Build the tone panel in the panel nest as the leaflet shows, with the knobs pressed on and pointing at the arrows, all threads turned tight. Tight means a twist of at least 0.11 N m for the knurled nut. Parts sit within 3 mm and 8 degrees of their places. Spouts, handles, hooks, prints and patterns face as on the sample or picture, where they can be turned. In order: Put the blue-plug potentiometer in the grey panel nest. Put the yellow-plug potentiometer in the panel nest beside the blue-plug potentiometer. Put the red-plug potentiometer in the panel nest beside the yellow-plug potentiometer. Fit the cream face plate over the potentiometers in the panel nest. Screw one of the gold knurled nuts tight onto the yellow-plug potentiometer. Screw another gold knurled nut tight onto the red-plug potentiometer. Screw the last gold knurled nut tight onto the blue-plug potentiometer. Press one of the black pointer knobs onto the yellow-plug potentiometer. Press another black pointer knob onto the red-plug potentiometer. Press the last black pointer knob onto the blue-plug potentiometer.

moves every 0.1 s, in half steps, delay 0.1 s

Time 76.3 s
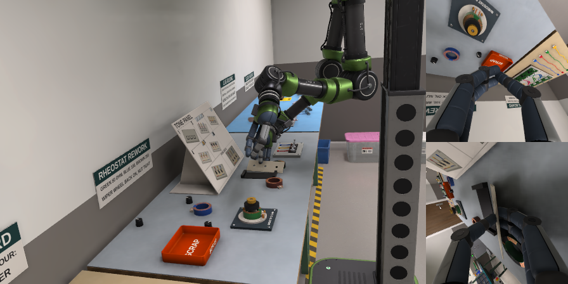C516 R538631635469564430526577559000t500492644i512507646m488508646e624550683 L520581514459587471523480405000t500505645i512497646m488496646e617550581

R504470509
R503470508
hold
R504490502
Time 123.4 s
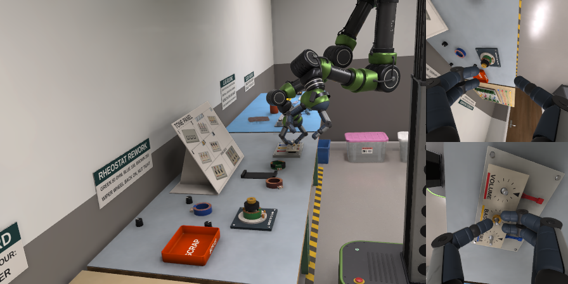C516 R581630683500600500404500472012t500485629i512514630m488514630e639537702 L564581551459587472582523448056t500537634i512464636m488464636e649551610

R501498503500354500500
R503498504502352501500
R503498504502352501500
R502498501502352501500
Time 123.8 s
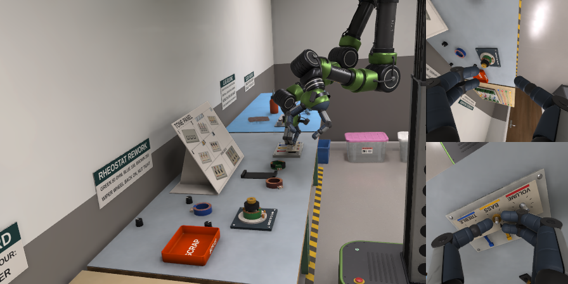C516 R581630684500600499459499409012t500485629i512514630m488514630e647541699 L564581551459587472582523448056t500537634i512464636m488464636e649551610

R502498501500354500500
R502498501500354500500
R502498501502354501500
R502500501501354503500
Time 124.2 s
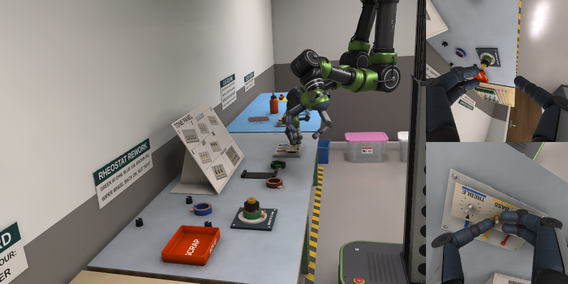C516 R581630683501600499533499406012t500485629i512514630m488514630e658545702 L564581552459587472582523448056t500537634i512464636m488464636e649551610

R504502502499354502500
R502502501499356502500
R502504501499368502500
R500504500498384504500
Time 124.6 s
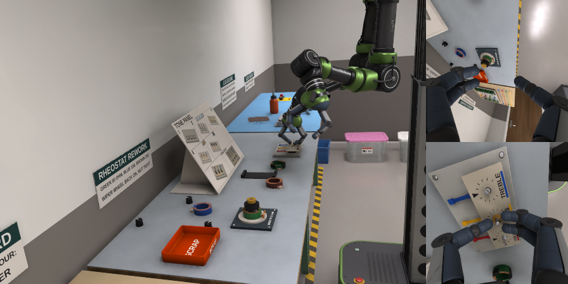C516 R581630683502600501593499464012t500485629i512514630m488514630e671549709 L564581552459587472582523448056t500537634i512464636m488464636e649551610

R500504500496402503500
R499502502496436503500
R501500503499466502500
hold
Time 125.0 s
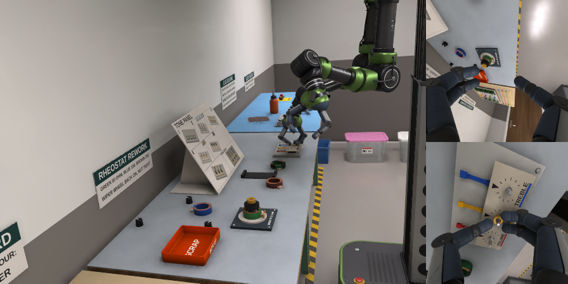C516 R581631683500600500599500515012t500485629i512514630m488514630e676550713 L564581552459587472582523448056t500537634i512464636m488464636e649551610

hold
R502500501
Rt500505500i500495500m500495500
hold
Rt500505500i500495500m500495500
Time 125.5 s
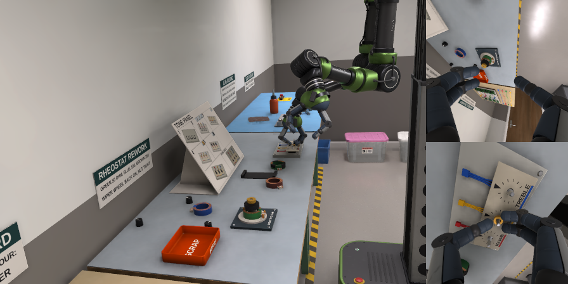C516 R581631683500600500598500518010t500486629i512513630m488514630e676550713 L564581552459587472582523448056t500537634i512464636m488464636e649551610

Rt500505500i500495500m500495500
Rt500499500i500495500m500495500
Rt500499500i500494500m500495500
Rt500502498i500498498m500499498
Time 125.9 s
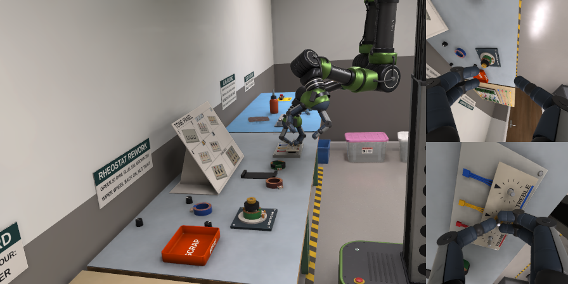C516 R580631683500600500598500518002t500490630i512509632m488509631e676550713 L564581552459587472582523448056t500537634i512464636m488464636e649551610

Rt500506498i500498498m500498498
Rm500499498
Rt500505498
Ri500497498m500497498
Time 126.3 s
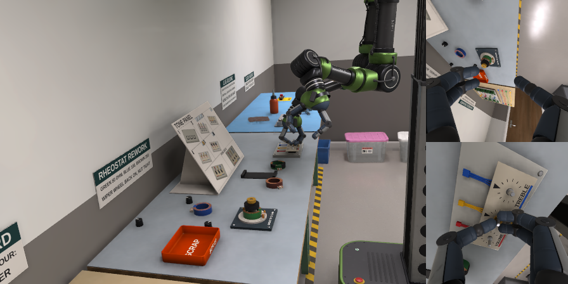C516 R580631683500600500598500518001t500491629i512509631m488509631e676550713 L564581552459587472582523448056t500537634i512464636m488464636e649551610

hold
R504500502500508500500t500504498i500496497m500496497
R504500502500536500500
R504500502500568500500
R504500502500596500500
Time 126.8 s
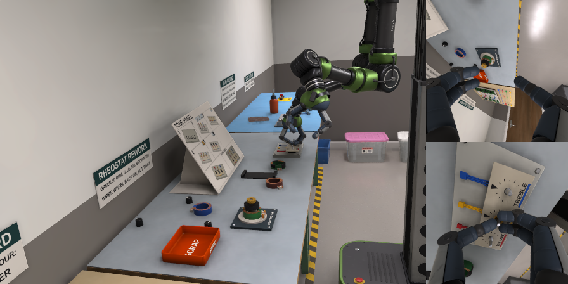C516 R581631683501600500600499507000t500492628i512509631m488509631e676550713 L564581552459587472582523448056t500537634i512464636m488464636e649551610

R504500502500618500500
R502500501502634501500
R501500503502644501500
R502500501502646501500
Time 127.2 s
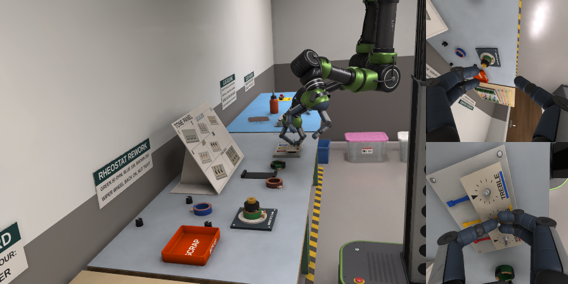C516 R581631683501600500582499442000t500492628i512509631m488509631e671549709 L564581552459587472582523448056t500537634i512464636m488464636e649551610

R502500501502648501500
R504500502502648501500
R504500502500648500500
R502500501501646498500
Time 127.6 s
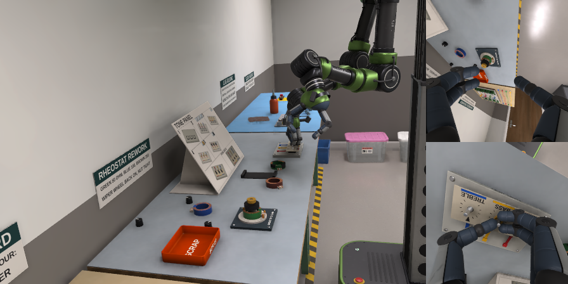C516 R581631684499600500498500400000t500492628i512509631m488509631e654544701 L564581552459587472582523448056t500537634i512464636m488464636e649551610

R503500499499646497500
R504500500499646497500
R505500498498648499500
R505500498498648499500
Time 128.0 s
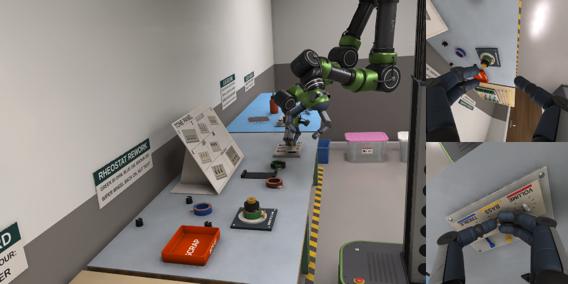C516 R581631684499600501423499436000t500492628i512509631m488509631e641537699 L564581551459587472582523448056t500537634i512464636m488464636e649551610

R504500497498648499500
R503500499496648498500
R503500499496648498500
R503500499496648500500
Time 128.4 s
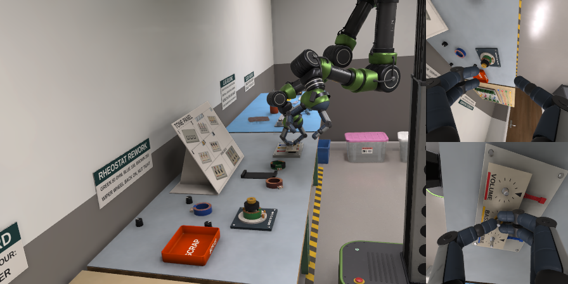C516 R581631683499600501400499506000t500492628i512509631m488509631e639537703 L564581551459587472582523448056t500537634i512464636m488464636e649551610

R503500499497648501500
R503500499497648501500
R503500499497648501500
R501500498496648503500
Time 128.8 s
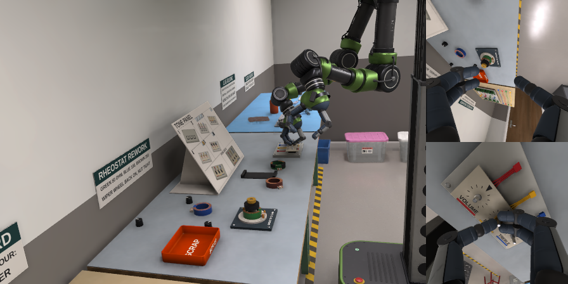C516 R581631683501600502449499586000t500492628i512509631m488509631e651544711 L564581551459587472582523448056t500537634i512464636m488464636e649551610

R500500500496650503500
R502500501498648504500
R502500501498646504500
R502500501498640504500
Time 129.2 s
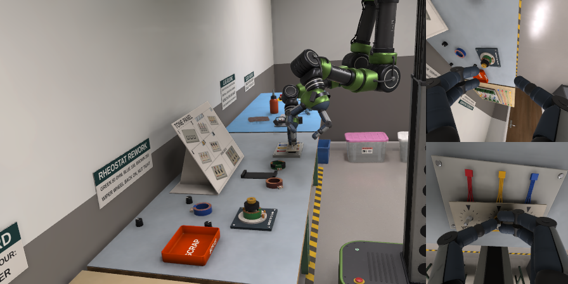C516 R581631683501600502522498598000t500492628i512509631m488509631e663548713 L564581551459587472582523448056t500537634i512464636m488464636e649551610

R501500503498628504500
R501500503498612504500
R501500503500596504500
R501500503500564504500
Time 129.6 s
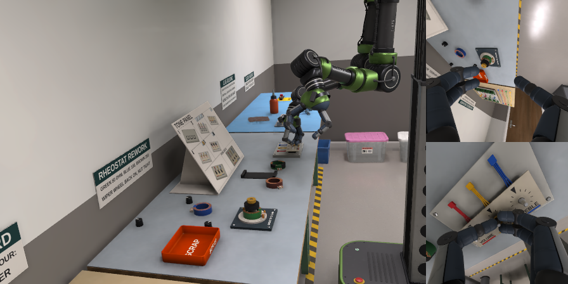C516 R581631683502600500582498558000t500492628i512509631m488509631e674550713 L564581551459587472582523448056t500537634i512464636m488464636e649551610

R502500501
hold
hold
hold
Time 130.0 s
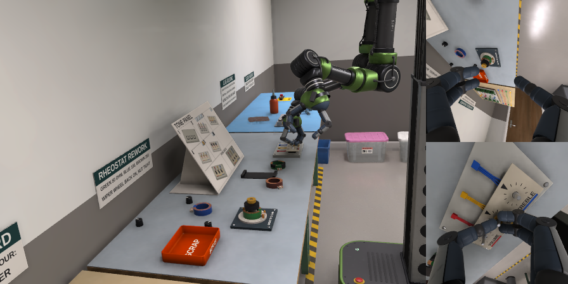C516 R581631683500600500592500539000t500492628i512509631m488509631e676550713 L564581552459587472582523448056t500537634i512464636m488464636e649551610

Rt500504498i500495497
Rt500501499i500498498m500498498
Rt500496500i500502499m500502499
Rt500493502i500505500m500505500
Rt500492502
Rt500494502
Rt500498500
